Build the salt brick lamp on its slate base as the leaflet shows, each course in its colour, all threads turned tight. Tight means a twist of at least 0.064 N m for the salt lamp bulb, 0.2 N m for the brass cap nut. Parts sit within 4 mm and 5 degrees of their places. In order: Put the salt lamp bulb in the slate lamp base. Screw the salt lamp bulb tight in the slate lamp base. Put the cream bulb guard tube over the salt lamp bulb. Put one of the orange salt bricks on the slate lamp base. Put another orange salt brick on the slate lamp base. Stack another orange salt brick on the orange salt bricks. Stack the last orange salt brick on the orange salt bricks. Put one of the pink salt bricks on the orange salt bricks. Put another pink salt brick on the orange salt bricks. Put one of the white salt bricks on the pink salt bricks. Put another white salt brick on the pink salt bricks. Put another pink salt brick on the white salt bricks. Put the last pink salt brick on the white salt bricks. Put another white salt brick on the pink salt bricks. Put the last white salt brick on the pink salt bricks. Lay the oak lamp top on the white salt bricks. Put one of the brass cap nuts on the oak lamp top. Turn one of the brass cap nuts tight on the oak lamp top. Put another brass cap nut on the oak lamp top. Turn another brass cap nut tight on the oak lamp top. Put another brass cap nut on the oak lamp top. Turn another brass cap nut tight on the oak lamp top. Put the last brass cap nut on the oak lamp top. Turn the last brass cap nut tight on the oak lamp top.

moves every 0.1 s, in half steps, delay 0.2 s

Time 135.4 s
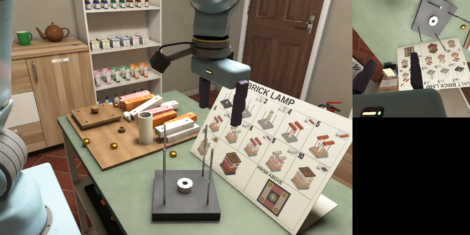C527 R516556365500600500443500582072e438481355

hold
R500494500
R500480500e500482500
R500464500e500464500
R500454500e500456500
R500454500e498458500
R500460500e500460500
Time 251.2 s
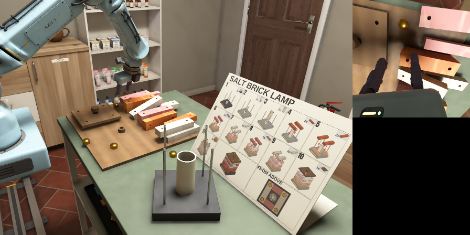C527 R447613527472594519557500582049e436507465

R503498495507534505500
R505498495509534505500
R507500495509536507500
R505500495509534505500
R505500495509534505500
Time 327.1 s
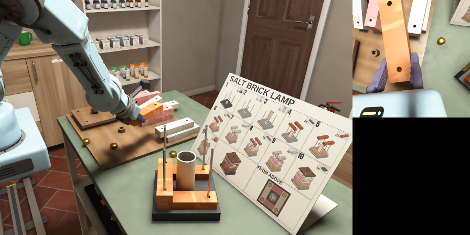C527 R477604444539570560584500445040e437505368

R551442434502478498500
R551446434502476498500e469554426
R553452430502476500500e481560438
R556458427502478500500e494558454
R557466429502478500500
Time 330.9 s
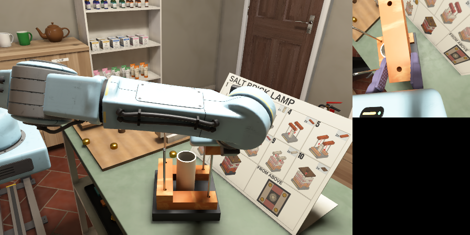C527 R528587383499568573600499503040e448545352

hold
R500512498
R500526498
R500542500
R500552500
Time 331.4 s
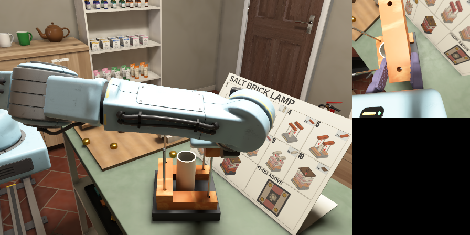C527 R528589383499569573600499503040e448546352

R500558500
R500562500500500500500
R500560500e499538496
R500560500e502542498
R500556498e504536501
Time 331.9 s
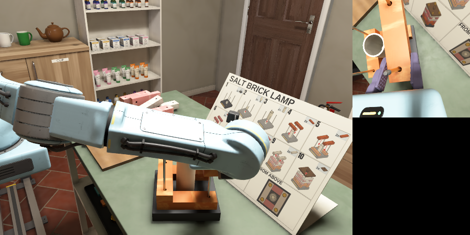C527 R528604383499569573600499503040e449554351

R500556500e505532505
R500546500500500500500e503528504
R500534500e500524502
R500516500e500512502
R500508500e500506500
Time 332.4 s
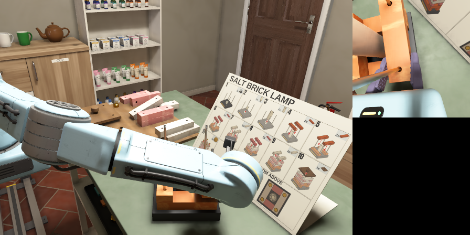C527 R528620383499569572600499503040e450564352

Re500506500
hold
hold
hold
R500500500
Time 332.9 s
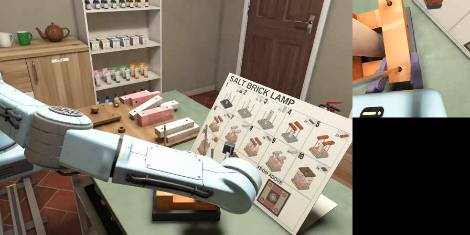C527 R528623383499569572600499503040e450566352

R500504500
R500506500
R500498500
hold
hold
hold
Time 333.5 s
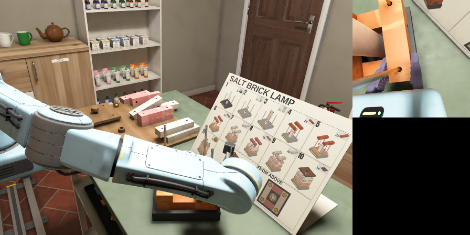C527 R528623383499569572600499503040e450566352

hold
hold
R502500502500500500510
R502500502500500500509
hold
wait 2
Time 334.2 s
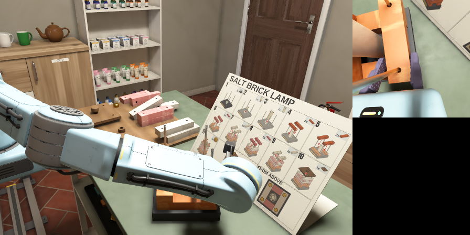C527 R529623383499569572600499503049e450566352

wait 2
R501484490
R503464477
R502440471500504500500
R502422471500506500500
R501406478500510500500
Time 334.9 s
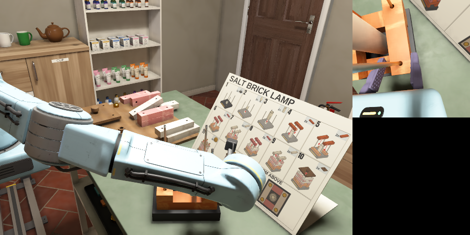C527 R529617380499569572600499502049e450564352

R501400490502514500500e475442479
R493404509502516500500e462440471
R486414530502518500500
R477438554502518500500
R469460569502518500500
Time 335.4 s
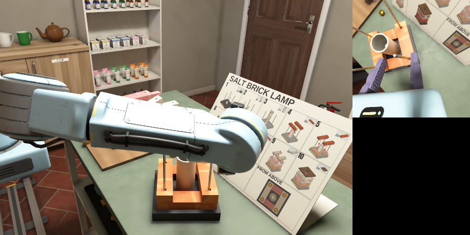C527 R528592378508569572599499490049e444549347

R463480580502518500500e452458473
R458494591502520498500e458466478
R457506593502520498500e468466488
R455510597504518499500e478464499
R455514595504518499500e489460510
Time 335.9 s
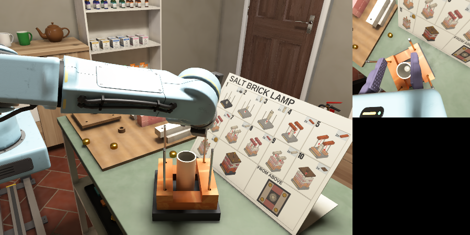C527 R519584399522568570596498472049e432534340

R457516593502520500500e497454521
R455516593502520500500
R457518593502520500500
R457520593502518498500
R457520595502518498500
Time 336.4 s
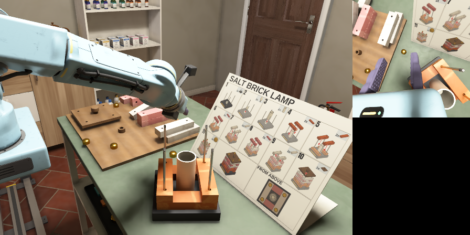C527 R508587425535566567589499454049e429522345

R457522593502520500500
R458522591502520500500
R460524588502520498500
R460526587502520498500e534464626
R460530588502520498500e534480626
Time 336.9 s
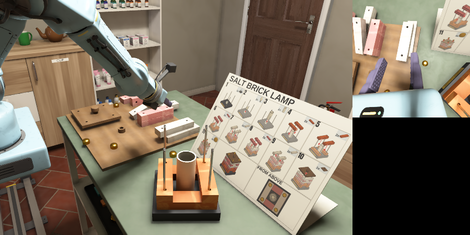C527 R496593451547564560579499439049e437504370

R460534587502518498500e535498620
R461540582500518498500e538516614
R463546580500520498500
R466554575502518500500e552560583
R471556567502518500500e550570570
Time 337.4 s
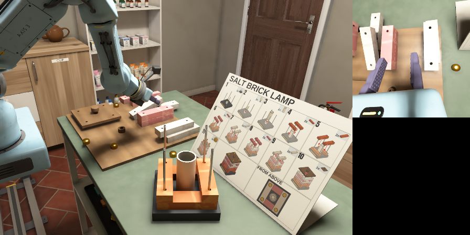C527 R485603475559562551566499425049e447500403

R477548550502514500500e539562559
R481536537500510498500e528550540
R492520517
hold
R500500500
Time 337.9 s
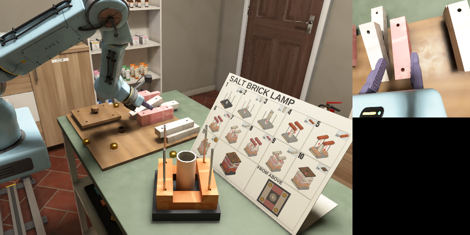C527 R478616490565562544556500417049e459516421

hold
hold
R500510500
R500524502
R500536502502500502500e525548490
R498540502e530562482
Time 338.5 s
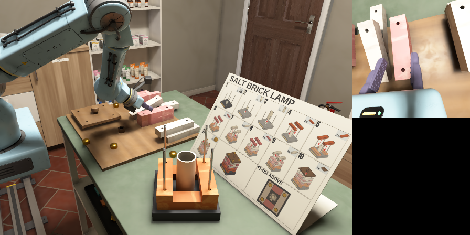C527 R478618490566562544556499417049e460518422

R500532500e522550487
R498522500e512530496
R498510500e504514499
Re502506498
hold
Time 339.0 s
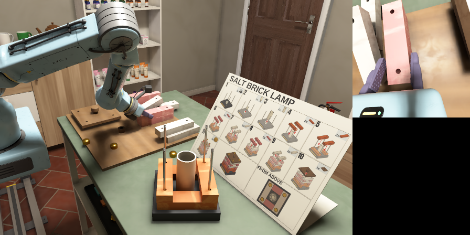C527 R478626490565562544556501417049e465530420

hold
R500500502500500500484
hold
R498500502
R498500502
hold
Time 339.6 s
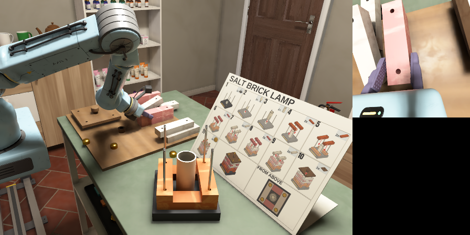C527 R478626490565562544556501417040e465531420

hold
R500490500
R500478500500500498490
R501462494500502498500
R503448481500504500500
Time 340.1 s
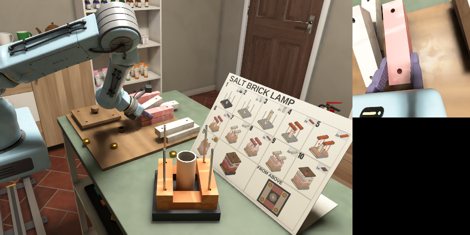C527 R478625491565562544556500417040e465530420

R509440462502508500500
R514436445502510498500
R519434433500512498500
R520436424500514500500
R521440420502514500500
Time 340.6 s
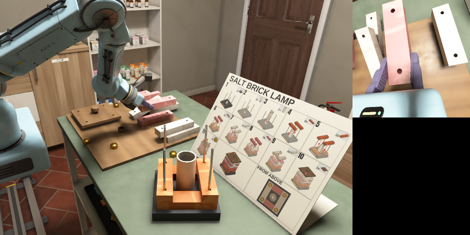C527 R481608479569562539549500413040e455511411

R523442418502514500500
R524446414500514500500
R522450414500514500500
R524454410502516498500
R524458410502516498500
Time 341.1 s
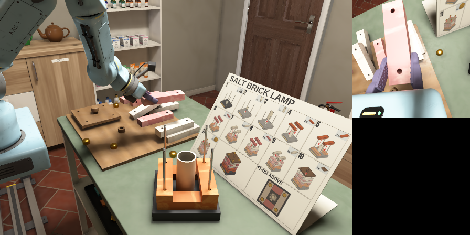C527 R486594458572562530538500408040e442496398

R525462408500514500500
R527466405500514500500
R527472405500514498500
R527476403500514498500
R525478404502514498500
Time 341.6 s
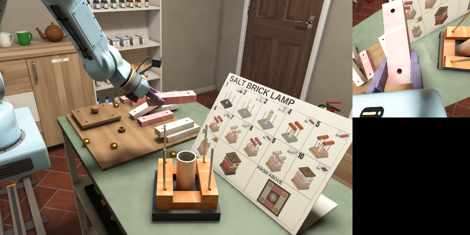C527 R494583430576562519524500403040e423485383

R525482404502514500500
R526486399500516500500
R526490399500516498500
R525494406502514498500
R524496412502512498500
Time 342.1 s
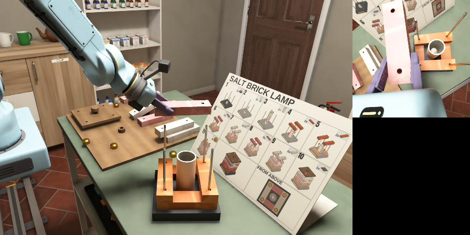C527 R500579405578562510512500401040e415484375

R518496431500510498500
R511496452500508500500
R505498477
hold
hold
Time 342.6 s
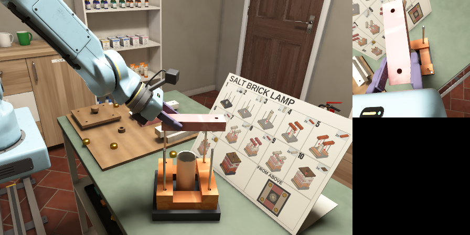C527 R505578386578562502502501400040e412486367

hold
hold
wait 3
R495504482500500498500
R491510463
R488514447501498496500
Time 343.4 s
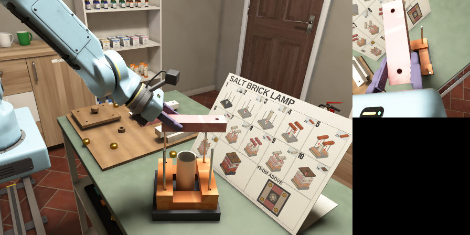C527 R505579385578562502502501400040e412486367

R488518447
R490518461
R495512480
R499504494
hold
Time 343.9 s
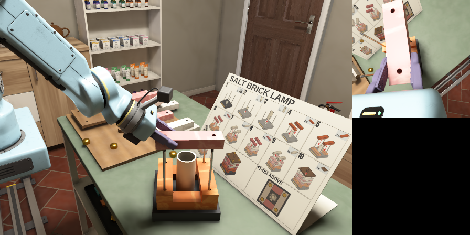C527 R503583373579561503503501400040e408492356

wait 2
R500500500
R500504500
R498508500
R498508500
R500508500
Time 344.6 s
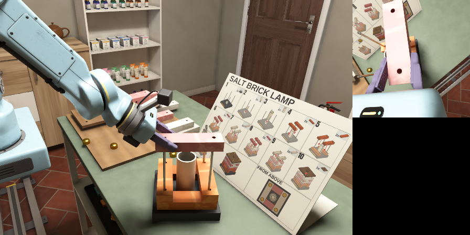C527 R503584373579561503503501400040e408494354

R500508500
R500506500
hold
hold
hold
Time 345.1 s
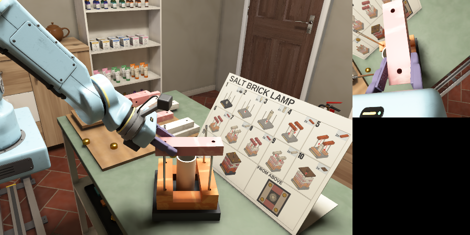C527 R503587373579561503503501400040e409495353

R498512500
R498526500
R500542500
R500552500
R500560500500500500500
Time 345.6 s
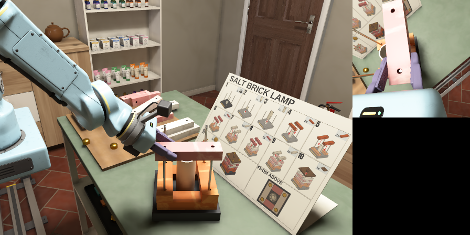C527 R502591373579561503503501400040e410498351

R500560500
R500558500
R500556500
R498546500
R498534500
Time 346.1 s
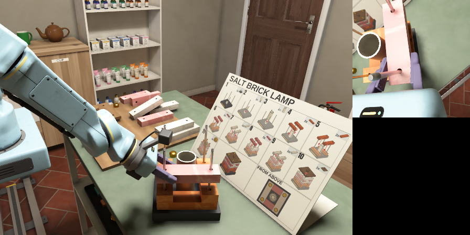C527 R503608373579561503503501400040e418511344

R500520500
R500510500
R500502500500500500500
hold
hold
